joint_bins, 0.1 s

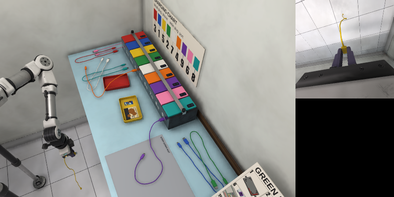R joints -40 82 134 141 -40 -72 -104, 464 -126 654, 15 -5 -99, 17 98 -2, 15. Torso joints 607. Base. Camera 518 -815 1799, 34 53 -78, 84 -55 -1

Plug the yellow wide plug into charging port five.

132 131 118 131 118 123 130 0 128 128 128 128
